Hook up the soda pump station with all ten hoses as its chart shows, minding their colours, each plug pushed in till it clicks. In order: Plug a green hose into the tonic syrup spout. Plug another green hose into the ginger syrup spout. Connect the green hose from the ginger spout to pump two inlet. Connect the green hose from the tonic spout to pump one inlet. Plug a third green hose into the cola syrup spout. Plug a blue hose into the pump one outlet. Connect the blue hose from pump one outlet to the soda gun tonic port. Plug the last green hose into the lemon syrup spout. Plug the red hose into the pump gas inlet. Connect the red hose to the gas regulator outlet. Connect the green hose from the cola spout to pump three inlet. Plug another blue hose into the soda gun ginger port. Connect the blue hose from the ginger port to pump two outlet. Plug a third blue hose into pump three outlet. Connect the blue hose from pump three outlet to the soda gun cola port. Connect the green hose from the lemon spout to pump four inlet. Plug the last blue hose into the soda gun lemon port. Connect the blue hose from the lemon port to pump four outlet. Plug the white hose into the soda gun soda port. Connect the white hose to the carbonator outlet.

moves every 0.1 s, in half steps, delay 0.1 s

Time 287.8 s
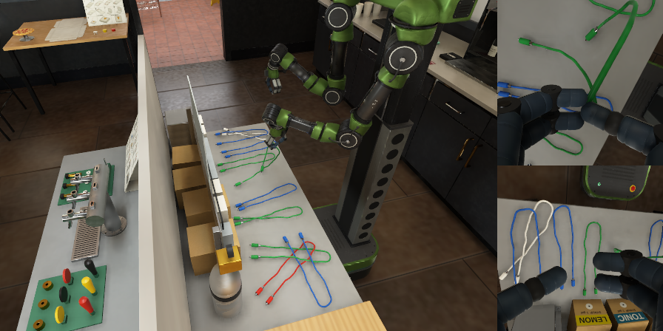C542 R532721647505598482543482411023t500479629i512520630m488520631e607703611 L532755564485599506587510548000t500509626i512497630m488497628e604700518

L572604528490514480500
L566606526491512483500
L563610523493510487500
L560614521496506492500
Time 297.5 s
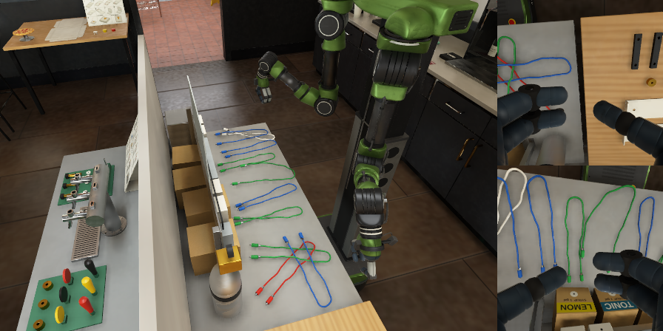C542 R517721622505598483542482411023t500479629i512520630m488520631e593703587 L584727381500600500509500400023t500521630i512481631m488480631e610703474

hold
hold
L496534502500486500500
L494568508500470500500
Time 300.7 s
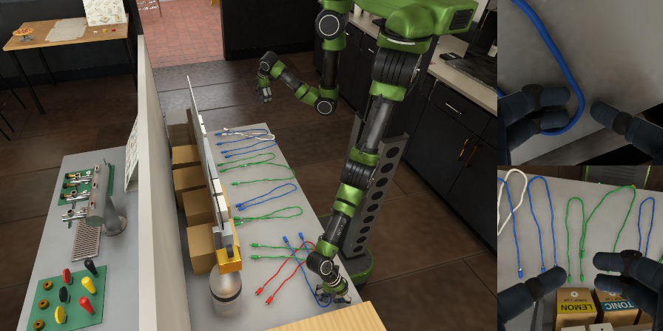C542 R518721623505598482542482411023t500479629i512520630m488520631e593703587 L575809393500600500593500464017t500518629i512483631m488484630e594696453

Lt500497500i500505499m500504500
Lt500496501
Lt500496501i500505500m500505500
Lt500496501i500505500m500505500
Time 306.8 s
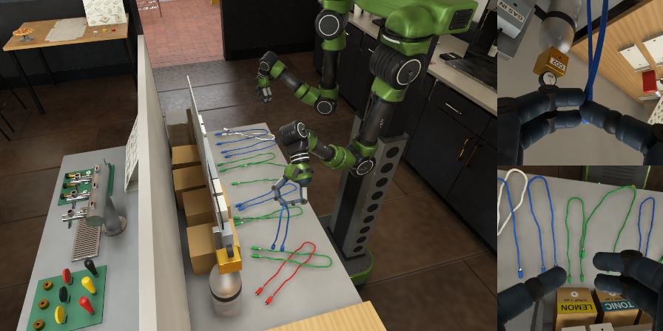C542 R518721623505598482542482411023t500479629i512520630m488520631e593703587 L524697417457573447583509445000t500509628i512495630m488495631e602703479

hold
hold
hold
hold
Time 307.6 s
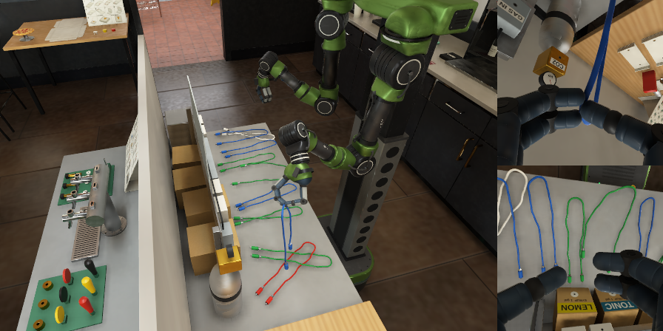C542 R518721623505598482542482411023t500479629i512520630m488520631e593703587 L524697417457573447583509445000t500509628i512495630m488495631e602703479

hold
hold
hold
hold
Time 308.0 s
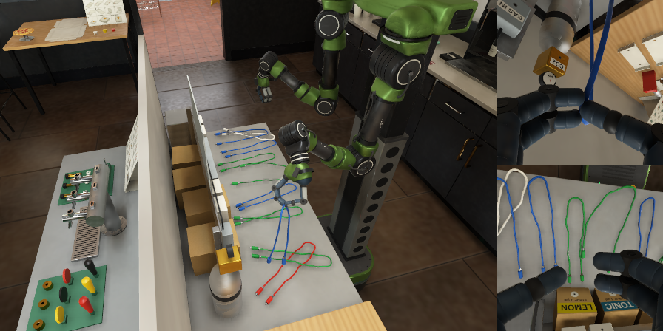C542 R518721623505598482542482411023t500479629i512520630m488520631e593703587 L524697417457573447583509445000t500509628i512495630m488495631e602703479

hold
hold
hold
hold
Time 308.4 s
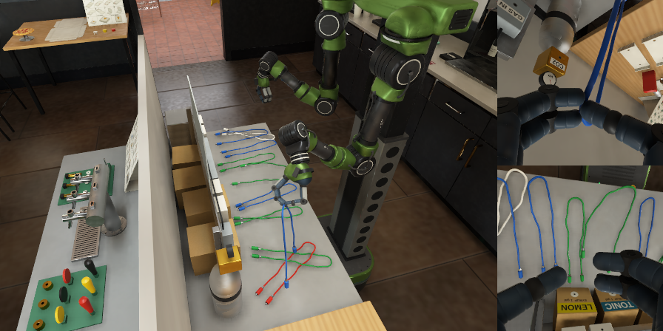C542 R518721623505598482542482411023t500479629i512520630m488520631e593703587 L524697417457573447583509445000t500509628i512495630m488495631e602703479

hold
hold
hold
hold
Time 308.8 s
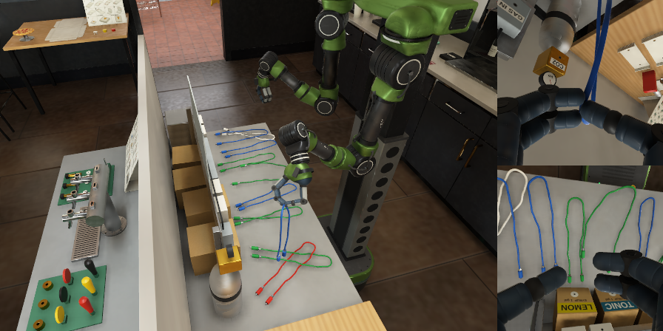C542 R518721623505598482542482411023t500479629i512520630m488520631e593703587 L524697417457573447583509445000t500509628i512495630m488495631e602703479

L504532498514496505500
L506570495525490510500
L518602496539484515500
L531616499543480516500
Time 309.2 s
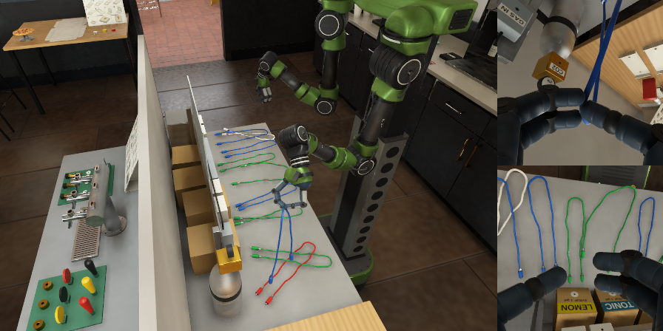C542 R518721623505598482542482411023t500479629i512520630m488520631e593703587 L525702417456575450584515448000t500509628i512495630m488495631e603703479

L552616502540478508500
L569608502532480497500
L585598505526482490500
L594590506521484486500
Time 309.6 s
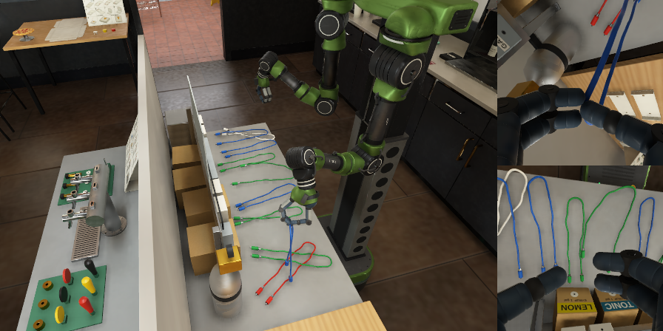C542 R518721623505598482542482411023t500479629i512520630m488520631e593703587 L534725418458584465589530466000t500509628i512495630m488495630e613703483

L598588507521484483500
L598588507520482480500
L598590507521482479500
L595590505524482478500
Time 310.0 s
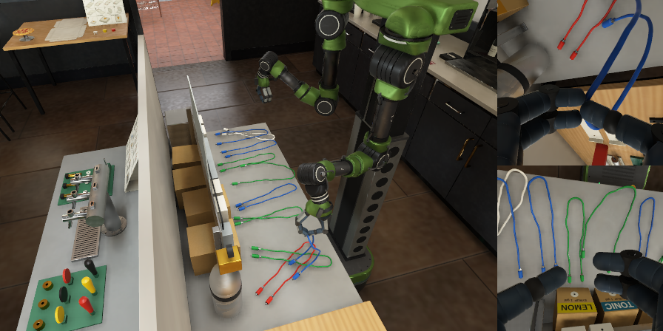C542 R518721623505598482542482411023t500479629i512520630m488520631e593703587 L551742419470591473595525480000t500509628i512496630m488495630e620703488

L592594505524482478500
L586598503524480478500
L580604504524480476500
L576606503525480477500
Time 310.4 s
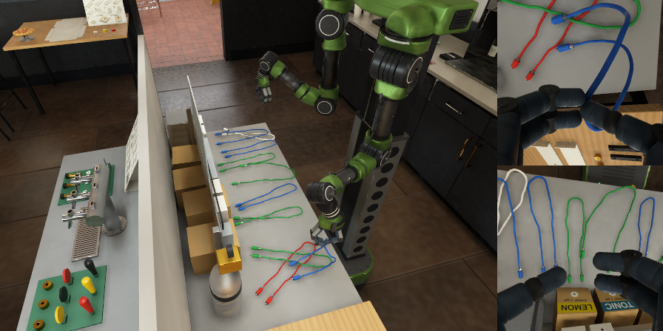C542 R518721623505598482542482411023t500479629i512520630m488520631e593703587 L568759420485598485599514494000t500509628i512496630m488495630e620703490

L572610502524480478500
L569612502522482481500
L564616502
L559616502505496494500
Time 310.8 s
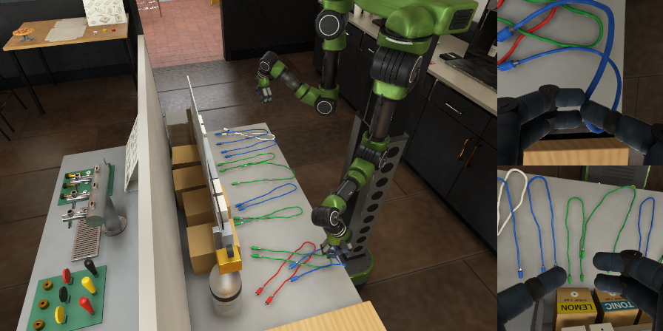C542 R518721623505598482542482411023t500479629i512520630m488520631e593703587 L579777421497600498600503506000t500509628i512496630m488495630e617703487

L552608505
L545596504m500506497
L535576504
L528558504
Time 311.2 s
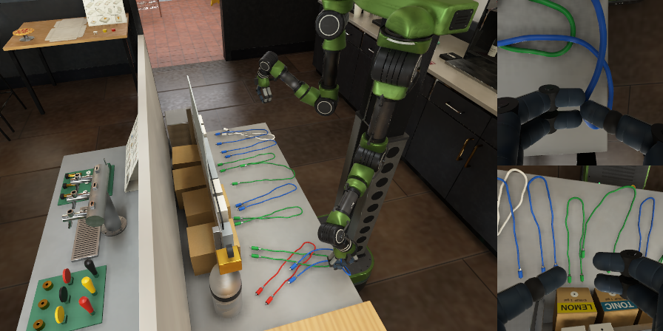C542 R518721623505598482542482411023t500479629i512520630m488520631e593703587 L590799422500600500600500508000t500509628i512496630m488495630e614703484

L516532502
hold
L503502500500500500500
hold
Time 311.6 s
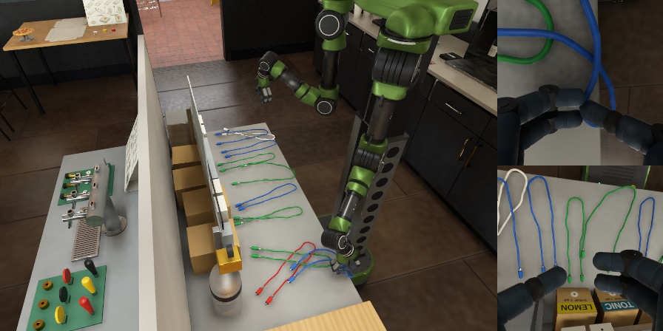C542 R518721623505598482542482411023t500479629i512520630m488520631e593703587 L592805422500600500600500508000t500509628i512496630m488496630e613703483

hold
hold
hold
hold
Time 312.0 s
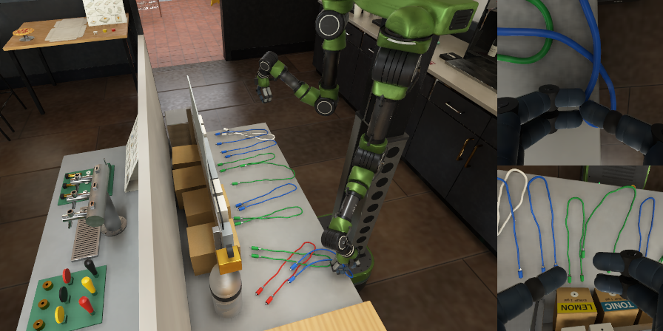C542 R518721623505598482542482411023t500479629i512520630m488520631e593703587 L592805422500600500600500508000t500509628i512496630m488496630e613703483

Lt500500498i500499499m500498499
Lt500511500i500486500m500486500
Lt500519501i500478500m500482500
Lt500519502i500479501m500481501
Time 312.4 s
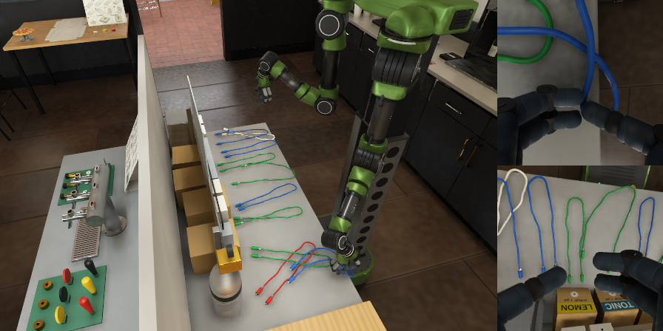C542 R518721623505598482542482411023t500479629i512520630m488520631e593703587 L592805422500600500600500508002t500512628i512492630m488493630e613703483

Lt500511501i500487500m500487500
Li500495500
hold
Lt500503500i500496500m500495500
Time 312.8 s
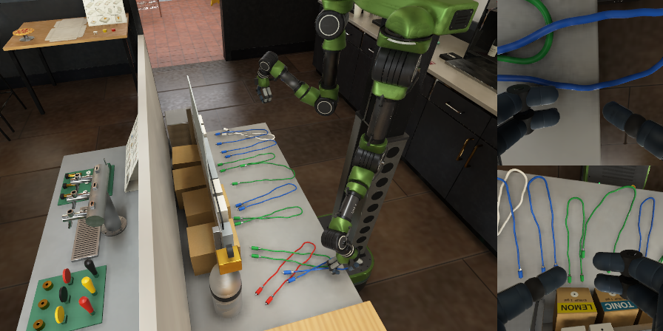C542 R518721623505598482542482411023t500479629i512520630m488520631e593703587 L592805422500600500600500508039t500529629i512472630m488473630e613703483

Lt500510509i500489509m500489509
hold
hold
Lm500498502
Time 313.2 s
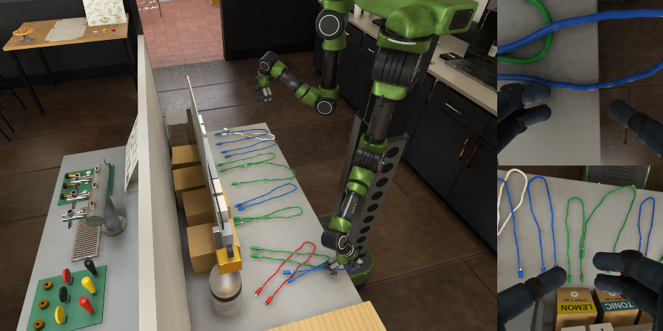C542 R518721623505598482542482411023t500479629i512520630m488520631e593703587 L592805422500600500600500508059t500538637i512462638m488463638e613703483

hold
L502496501
L502484501
L502470501
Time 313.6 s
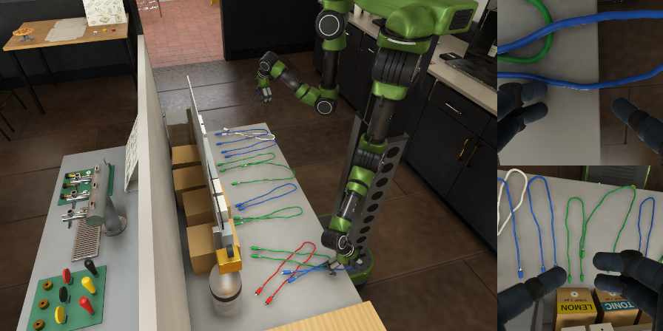C542 R518721623505598482542482411023t500479629i512520630m488520631e593703587 L592804422500600500600500508061t500539638i512461639m488462639e614703483

L501458498
L501456498
L502456501
L502458501
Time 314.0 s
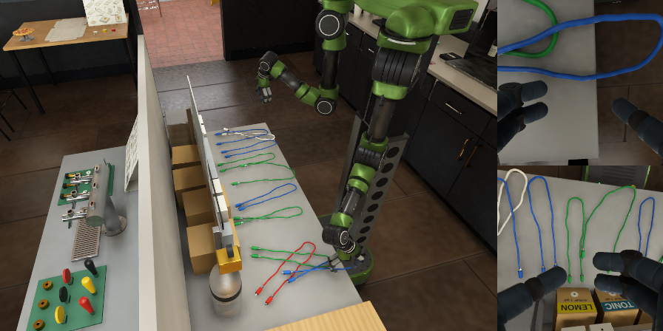C542 R518721623505598482542482411023t500479629i512520630m488520631e593703587 L592797422500600500600500508061t500539638i512461639m488462639e616703487

L502470501
hold
hold
hold
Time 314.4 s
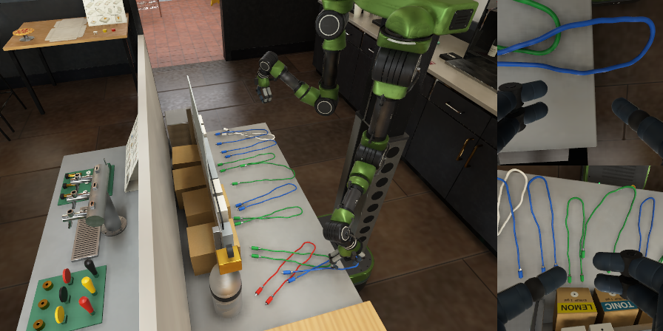C542 R518721623505598482542482411023t500479629i512520630m488520631e593703587 L592793422500600500600500508061t500539638i512461639m488462639e617703488

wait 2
L500502500500480500500t500492491i500509491m500508491
L496506502500458500500t500488491i500512491m500512491
L495508504500440500500t500489493i500511493m500511493
L495510504500430500500t500491498i500509498m500509498
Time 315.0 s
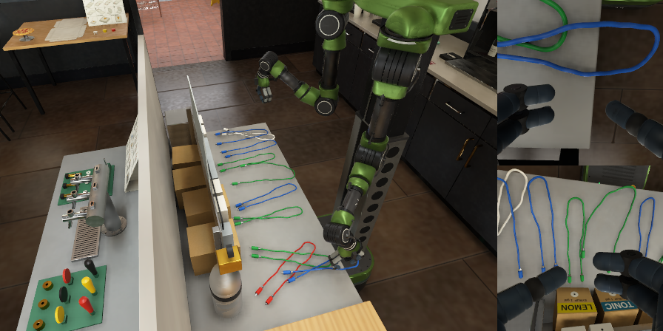C542 R518721623505598482542482411023t500479629i512520630m488520631e593703587 L592794423500600500596500528039t500529630i512472631m488472631e615703486

L495510504500426500500i500505500m500505500
L495510504500424500500t500495500i500505500m500505500
L494510505502424501500t500499499i500501500m500501500
L495510506502424501500t500496498i500503499m500503499
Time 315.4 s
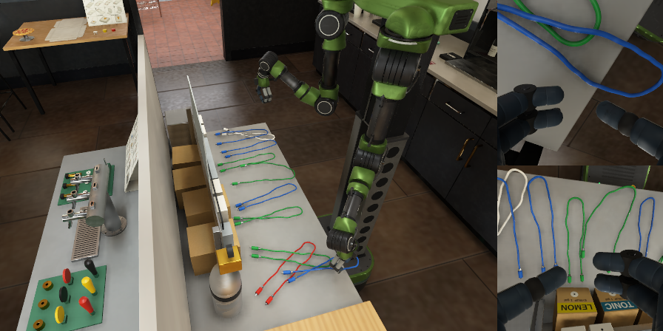C542 R518721623505598482542482411023t500479629i512520630m488520631e593703587 L590796423500600500573500568027t500523630i512478631m488478631e613703481

L494510505502424501500t500498499i500501499m500501499
L495510504500424500500t500495499i500503499m500503499
L495510504500424500500t500493497i500505498m500505498
L495510504499426502500t500500501i500501500m500501500
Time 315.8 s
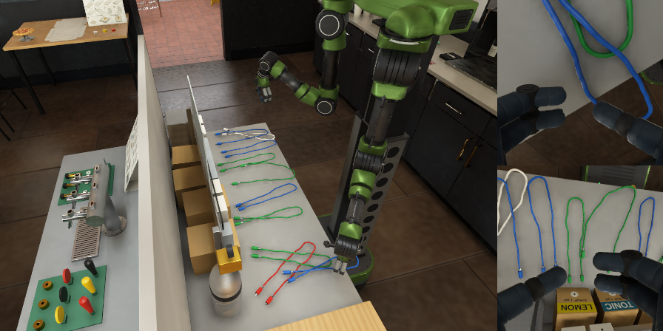C542 R518721623505598482542482411023t500479629i512520630m488520631e593703587 L589798424501600500533500594019t500517628i512481630m488481629e612703479

L495508504499432502500t500503502i500500501m500500501
L496506505502444501500
L498504503502466501500
hold
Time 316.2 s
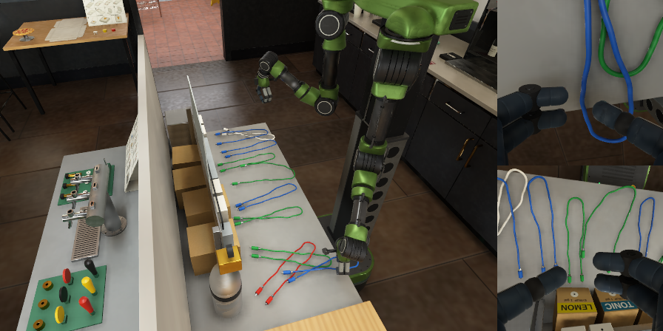C542 R518721623505598482542482411023t500479629i512520630m488520631e593703587 L588799425500600500498500600022t500520630i512481630m488481630e612703479

L502500501499496502500
hold
hold
L502510501500504500500t500497500i500502500m500502500
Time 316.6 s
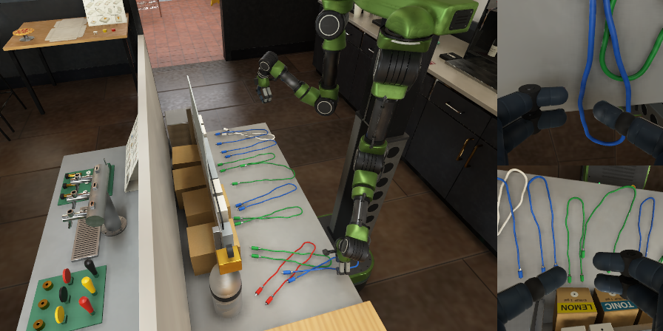C542 R518721623505598482542482411023t500479629i512520630m488520631e593703587 L588799425500600500496500600022t500520630i512481630m488481630e612703480

L502522504500508500500t500497499m500501500
L502530504500510500500t500498500i500502500m500502500
L502530504500512500500t500497498i500502499m500502499
L500528503500510500500t500500501i500500501m500500501
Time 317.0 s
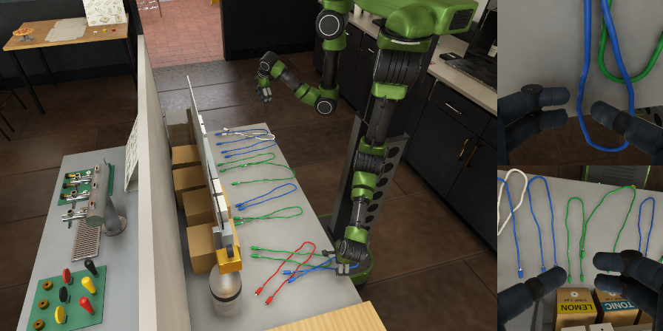C542 R518721623505598482542482411023t500479629i512520630m488520631e593703587 L588804425500600500501500600017t500517629i512483630m488483630e611703477

L500526503500508500500i500500501m500501500
L500524503t500501501
L502520501i500501500
hold
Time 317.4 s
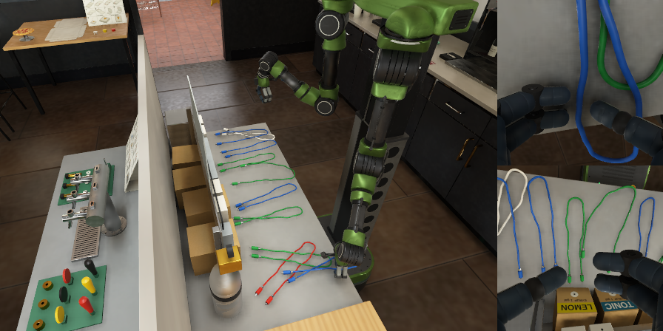C542 R518721623505598482542482411023t500479629i512520630m488520631e593703587 L588809425500600500505500600017t500518630i512483631m488483630e610703474

hold
hold
Lt500496500i500505499m500504500
Lm500505500
Lt500496501i500505500
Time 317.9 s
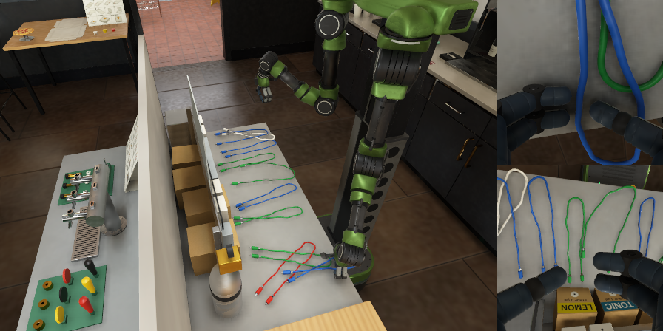C542 R518721623505598482542482411023t500479629i512520630m488520631e593703587 L588809426500600500505500600015t500517629i512485631m488484630e610703474

Lt500496501i500505500m500505500
Lt500496501i500505500m500505500
Lt500496501i500505500m500505500
Lt500495500i500505500m500505500
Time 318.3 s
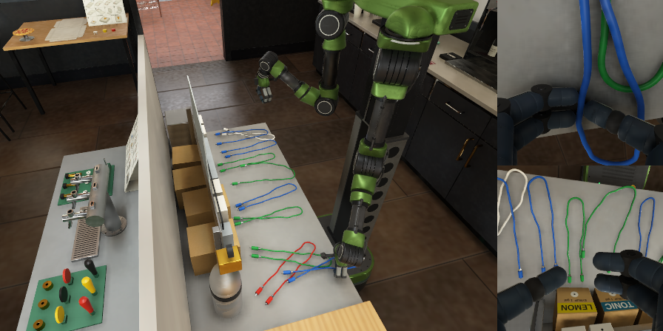C542 R518721623505598482542482411023t500479629i512520630m488520631e593703587 L588809426500600500505500600004t500511629i512490631m488490631e610703474

Lt500501500i500506500m500506500
Lt500500499i500502499m500506499
Lt500498499i500502498m500502498
Lt500494497i500504497m500503497
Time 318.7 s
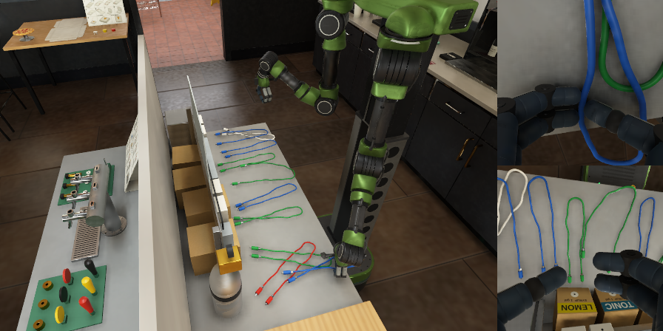C542 R518721623505598482542482411023t500479629i512520630m488520631e593703587 L588809425500600500505500600002t500512630i512492632m488493632e610703474

Lt500491495i500507496m500505496
L502504501t500490495i500508496m500507496
Lt500490495
hold
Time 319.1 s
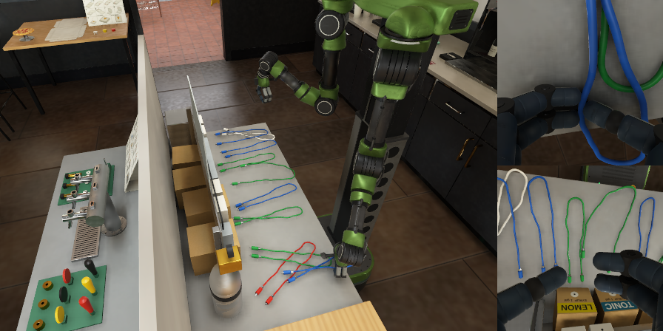C542 R518721623505598482542482411023t500479629i512520630m488520631e593703587 L588809426500600500505500600001t500511629i512492631m488493630e610703474

hold
L500498487500504500500
L496494472500508500500
L492494451500518500500
